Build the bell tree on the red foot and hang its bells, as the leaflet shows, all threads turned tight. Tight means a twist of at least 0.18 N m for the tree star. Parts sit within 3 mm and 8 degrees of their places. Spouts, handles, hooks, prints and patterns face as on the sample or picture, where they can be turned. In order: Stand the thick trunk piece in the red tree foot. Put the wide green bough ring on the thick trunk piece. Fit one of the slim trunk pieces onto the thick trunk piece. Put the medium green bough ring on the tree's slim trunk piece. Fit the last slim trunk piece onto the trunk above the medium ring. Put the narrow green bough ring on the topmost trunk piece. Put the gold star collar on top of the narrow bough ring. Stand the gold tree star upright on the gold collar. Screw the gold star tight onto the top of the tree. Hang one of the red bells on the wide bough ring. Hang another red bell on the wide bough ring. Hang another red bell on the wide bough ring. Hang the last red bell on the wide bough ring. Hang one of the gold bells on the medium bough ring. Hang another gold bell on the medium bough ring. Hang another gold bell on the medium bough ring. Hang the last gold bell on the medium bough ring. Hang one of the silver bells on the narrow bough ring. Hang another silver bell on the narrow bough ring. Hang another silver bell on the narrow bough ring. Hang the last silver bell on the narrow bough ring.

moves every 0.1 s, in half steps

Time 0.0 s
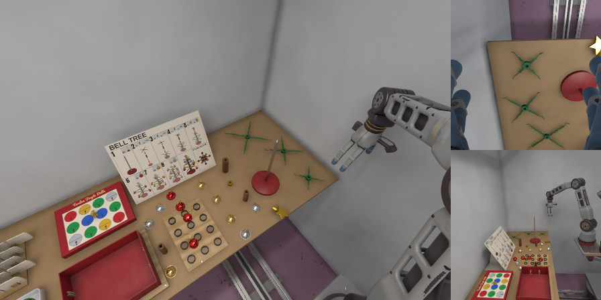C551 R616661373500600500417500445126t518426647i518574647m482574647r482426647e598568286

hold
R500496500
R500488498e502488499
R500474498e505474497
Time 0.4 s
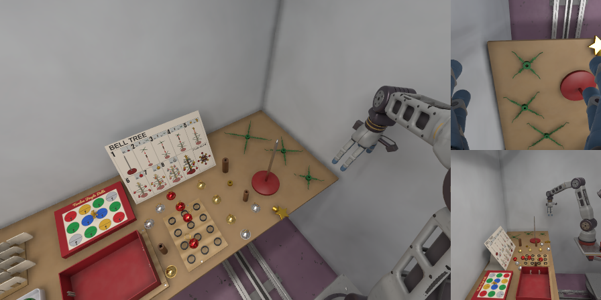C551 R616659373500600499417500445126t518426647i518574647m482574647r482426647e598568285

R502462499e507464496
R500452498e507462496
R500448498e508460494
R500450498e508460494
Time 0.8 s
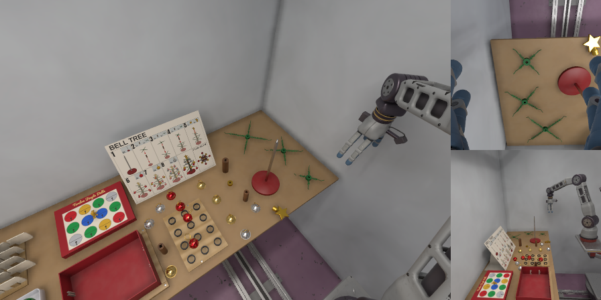C551 R616650373500600499417500445126t518426647i518574647m482574647r482426647e599560284

R502458499e509462496
R500458500e509462496
R500458500e509462496
R500458498e509462496
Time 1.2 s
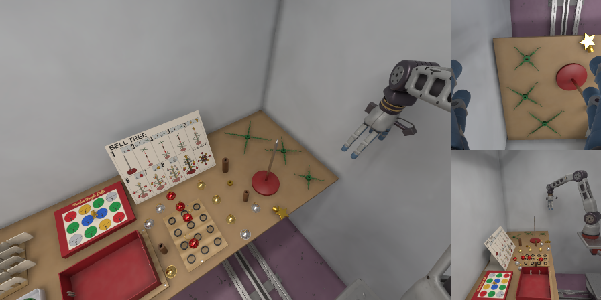C551 R616640372500600499417500445126t518426647i518574647m482574647r482426647e601551283

R500460498e511464497
R500458500e511464497
R500458500e511464497
R500458500e511464497
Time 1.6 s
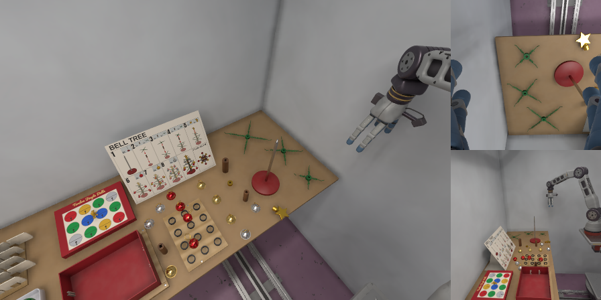C551 R616632372500600499417500445126t518426647i518574647m482574647r482426647e603544282

R500458502e511466497
R499460504e513468499
R499464504e513468499
R497476503e512474503
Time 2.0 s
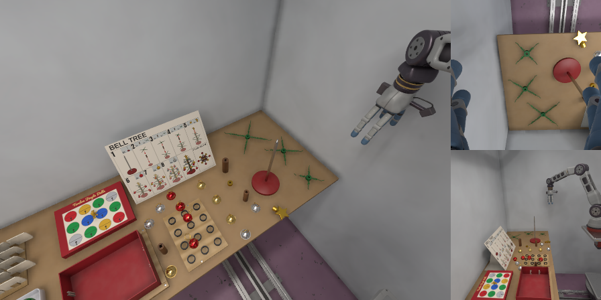C551 R616623373500600499417500445126t518426647i518574647m482574647r482426647e606537282

R497488505
R497498503
hold
hold
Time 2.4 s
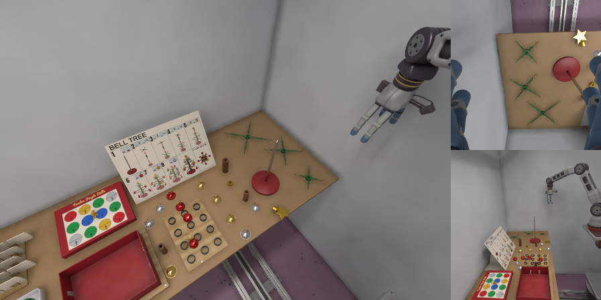C551 R616622373500600500417500445126t518426647i518574647m482574647r482426647e606535283

hold
hold
B506500504
B517500512
B532500522
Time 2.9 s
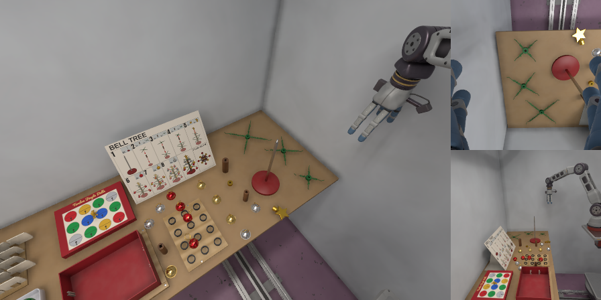C551 R612622375500600500417500444126t518426647i518574647m482574647r482426647e604535284

B545500531
B555498538
B560496542
B562495543
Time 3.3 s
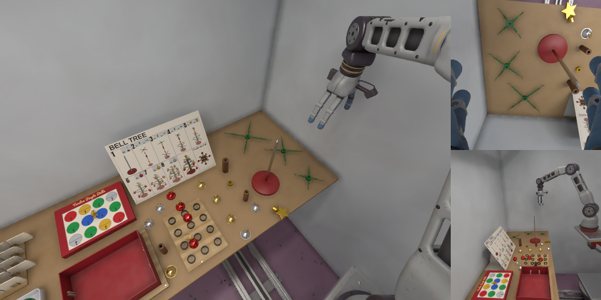C551 R580622391500600500424500435126t518426647i518574647m482574647r482426647e582535299

B559494541
B552492537
B542492530
B529494521
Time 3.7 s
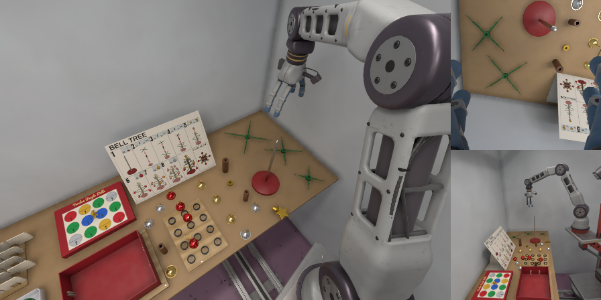C551 R550622404501600500431500428126t518426647i518574647m482574647r482426647e559535314

B515497511
hold
hold
hold
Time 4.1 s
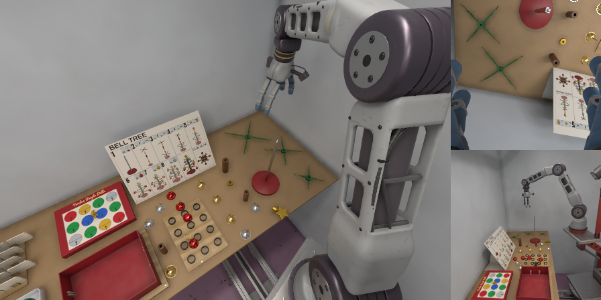C551 R542622407500600500433500426126t518426647i518574647m482574647r482426647e556535316

hold
hold
R491512500501510498500t500502500i500498500m500498500r500502500
R479528498503522495500t500505500i500495500m500495500r500505500
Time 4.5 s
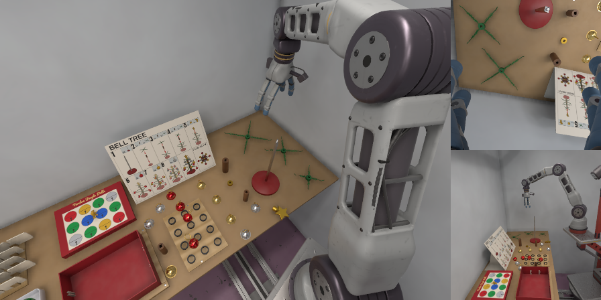C551 R541624407501600500429501429126t518427647i518572647m482572647r482428647e555535316

R465548497505534491500t500508500i500492500m500492500r500508500
R457560495506544489500t500510500i500490500m500490500r500510500
R450570496506552489500t500510500i500490500m500490500r500510500
R446572494507554490500t500508500i500489500m500489500r500511500
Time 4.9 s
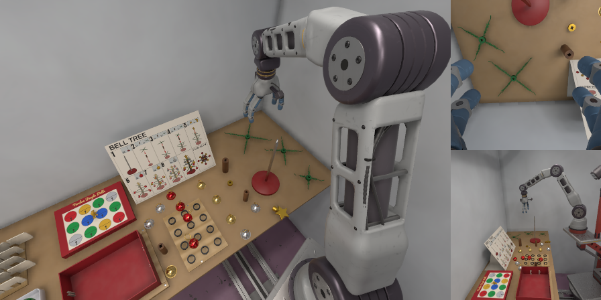C551 R532637406509600502410510457104t518440647i518560647m482560647r482440647e550537319

R446572494510554489500t500506500i500489500m500489500r500511500
R449570493512554490500t500505500i500489500m500489500r500511500
R448570495514554491500t500506500i500489500m500489500r500511500
R450570496514552491500t500507500i500489500m500489500r500511500
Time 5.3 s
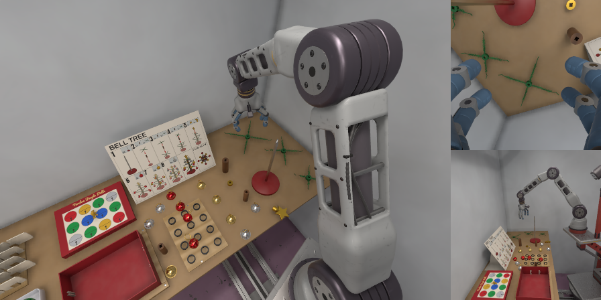C551 R521652405518598506402519495083t518447647i518547647m482547647r482453647e541542324

R448570495515552490500t500508500i500489500m500489500r500511500
R451570494516552491500t500508500i500489500m500489500r500511500
R448570495517552493500t500509500i500495500m500495500r500505500
R448570495519552494500t500509500i500495500m500495500r500505500
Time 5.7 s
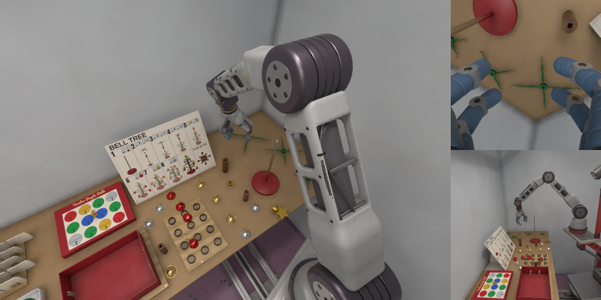C551 R510667404528596508409523534062t518458647i518536647m482536647r482464647e531550330

R448572495520552492500t500509500i500496500m500496500r500504500
R448572495522552493500t500505500
R448574495523552494500t500505500
R446574494526552493500t500505499i500492498m500492498r500508498
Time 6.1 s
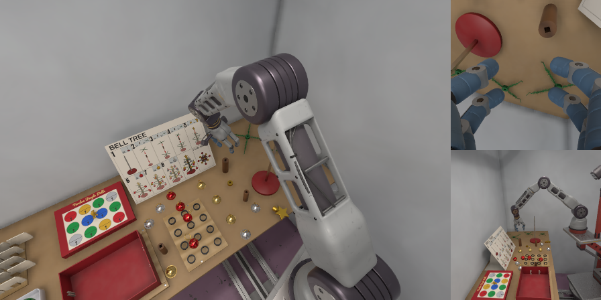C551 R500682403537592511430519569051t518466647i518533647m482533647r482467647e519561335

R445576493526552493500t500502500i500500499m500500499r500500499
R446580494528552494500i500501500m500501500r500499500
R454582496528548494500
R464582499525542495500
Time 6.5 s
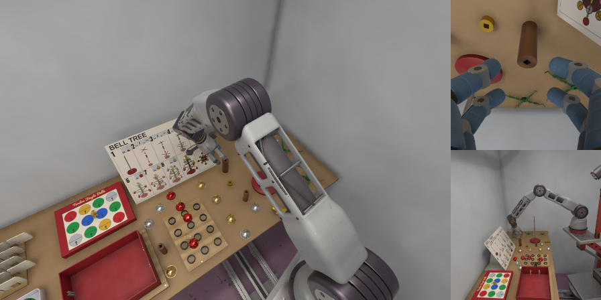C551 R489699402546588514460506592049t518467647i518532647m482532647r482468647e505576339

R483566502517528498500
R498546504509514500500
R505522503
R502508501502502501500
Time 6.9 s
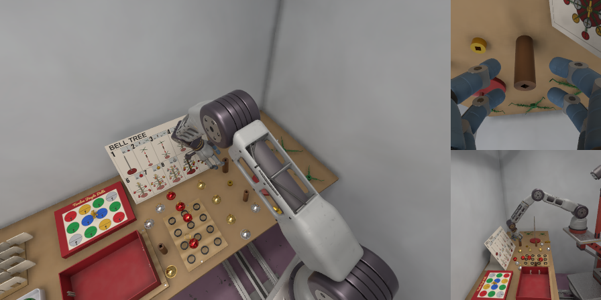C551 R489708402548587515470500595049t518467647i518532647m482532647r482468647e501586342

hold
hold
R511516501
R520534504499500497500t500502500i500498500m500498500r500502500
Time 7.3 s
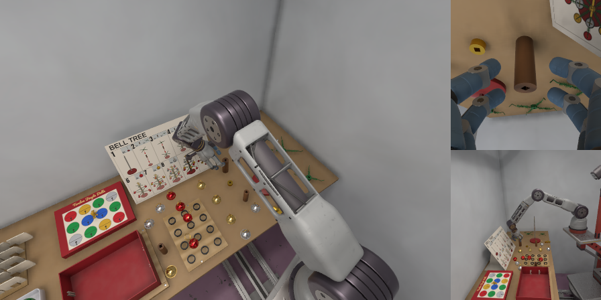C551 R490710402548587515470500595049t518467647i518532647m482532647r482468647e501586342

R524542506t500506500i500495500m500495500r500505500
R520536506t500509500i500491500m500491500r500509500
R512520504t500511500i500489500m500489500r500511500
R504506502t500502499i500498499m500498499r500502499
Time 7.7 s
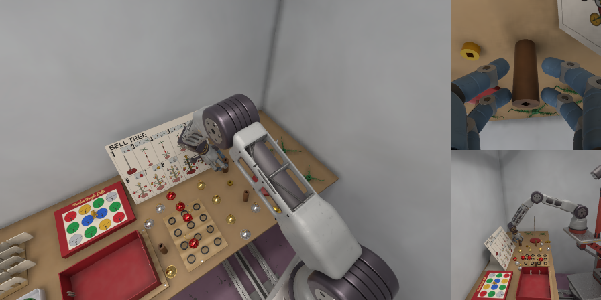C551 R493716403549586515470501595029t518477647i518523647m482523647r482477647e502591345

R500500500t500506498i500492498m500492498r500508498
Rt500503500i500498500m500499500r500501500
Ri500497501m500501501r500499501
Rt500499500i500501500m500499500r500501500
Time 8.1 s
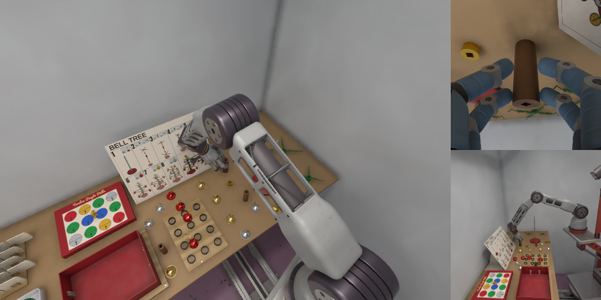C551 R493716403549586515470501595024t518480647i518520646m482523647r482477647e502591345

Rt500502499i500495498m500493498r500507498
Rt500508497i500488496m500486496r500515496
hold
hold
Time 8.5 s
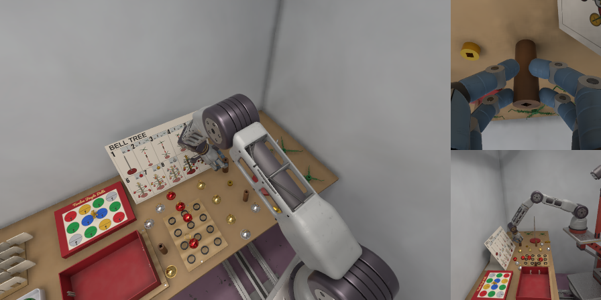C551 R493716403549586515470501595009t518486644i518511643m482521646r482479646e502591345

R500480500r500512496
R500456500i500499500
R503432499500502500500t500494503i500510504m500497500r500502500
R508420498500504500500i500510504m500496500r500503500
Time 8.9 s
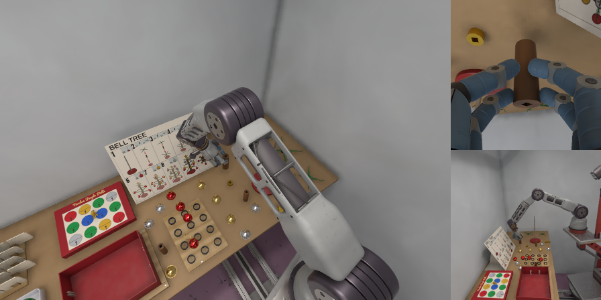C551 R494706403549586514471501596012t518485645i518513645m482522647r482479647e503585343

R519410494502506501500m500495500
R532408490499512502500m500494500r500505500
R550404486499518502500m500494499
R566400483499522502500m500493498r500506499
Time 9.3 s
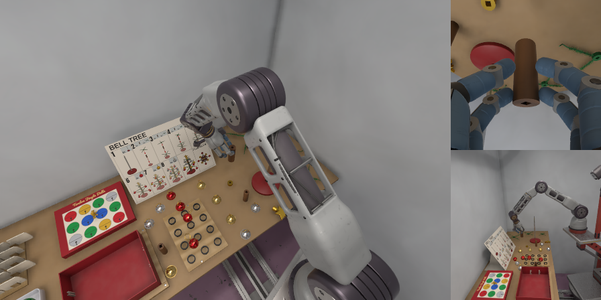C551 R500688401549587511478500598020t518482647i518518646m482521648r482478648e511570338

R570396478499524502500m500493498r500507498
R572396479499526502500m500492498r500508498
R572396479500526500500r500508497
R572396479498526499500m500491497r500509497
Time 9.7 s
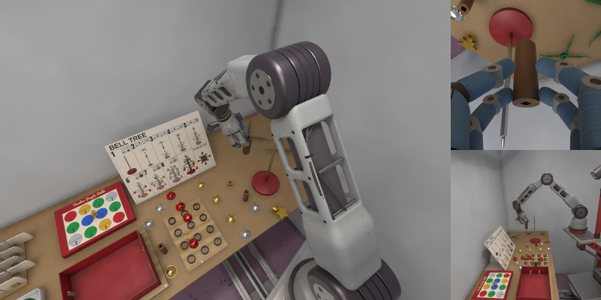C551 R517663396548588501499499600020t518482647i518518646m482521648r482479648e524553331

R569396480498526499500
R569396480499526497500m500490497r500510497
R570396478499524497500m500490497
R570400478499524497500m500490496r500511496
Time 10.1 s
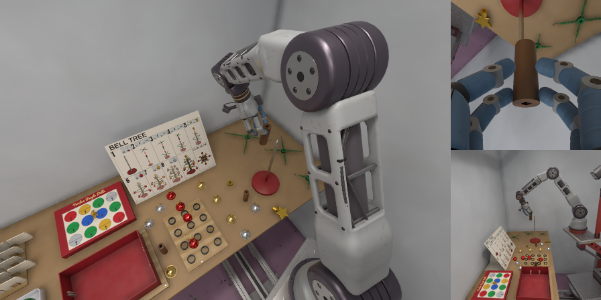C551 R532641391548587492517500599020t518482647i518518646m482521648r482479648e536542322

R564414482499522497500m500489496
R555436486500520496500r500512496
R537478490499514497500m500488496
R519514494499508497500r500512496
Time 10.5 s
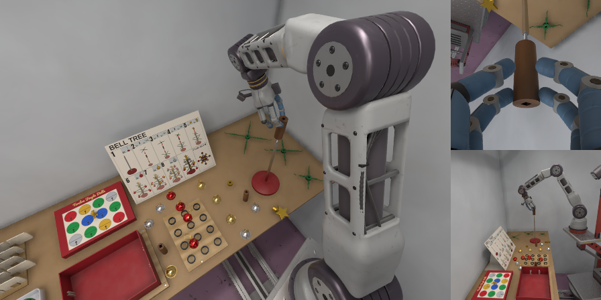C551 R542632388548587486529500596020t518482647i518518646m482521647r482479647e543537317

R507522499m500487496r500513496
R503508499m500487495
Rm500486495r500514495
hold
Rm500486495r500515495
Rm500485495
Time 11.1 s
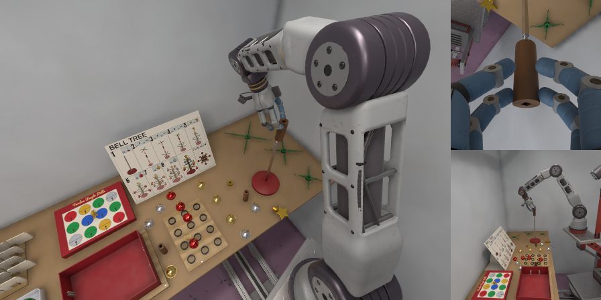C551 R543633388549586485530499596020t518482647i518518646m482521647r482479647e543538318

R498506504497504501500
R496512507496508500500r500516494
R496518507496508498500m500484494
R496518503r500517494
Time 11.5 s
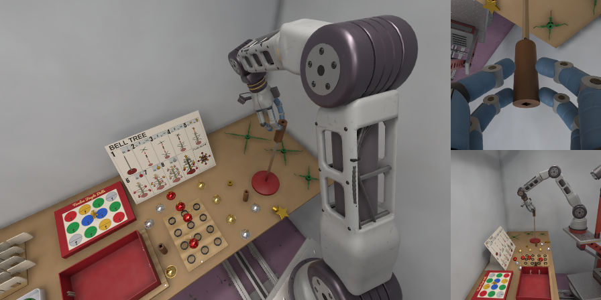C551 R542636389548586482534501594020t518482647i518518646m482521647r482480647e542540321

R500520500m500483494
R500522500r500517494
R500522500m500482494r500518494
R500520500
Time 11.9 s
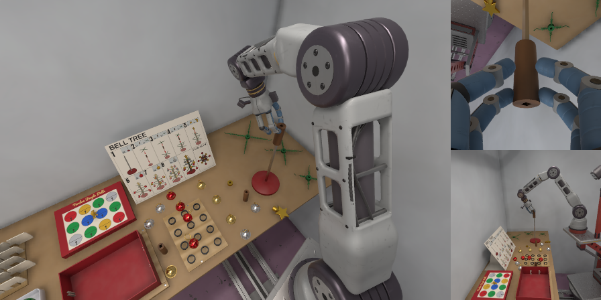C551 R542640389548585481534501594020t518482647i518518646m482520647r482480647e542541323

R500512500r500518493
Rm500481493r500519493
hold
Rm500480493
R500504500r500520493
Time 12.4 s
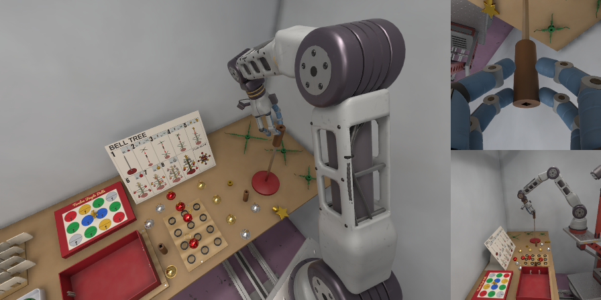C551 R542642389548586481534501594020t518482647i518518646m482520647r482480647e541542324

R500520500
R500540500m500479492
R500562500r500521492
R500578500
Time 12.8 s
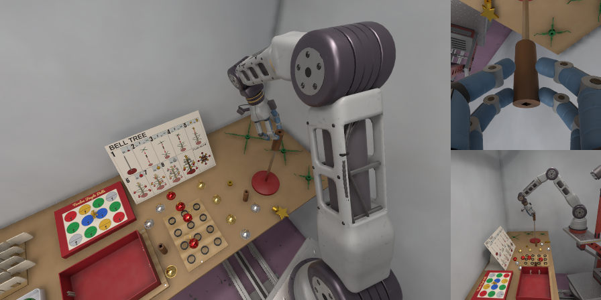C551 R542650389548585481534501594020t518482647i518518646m482520647r482480647e540544327

R500586500m500478492r500522492
R500588500
R499588502
R499588502m500477491r500523491
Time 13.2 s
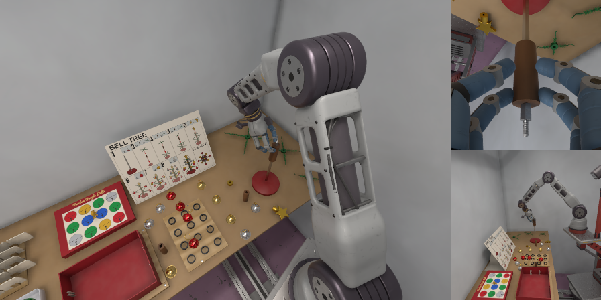C551 R542668389549585481534501594020t518482647i518518646m482520647r482480647e537551335

R500588500
R500588500
R499588502m500477491r500524491
R499588502
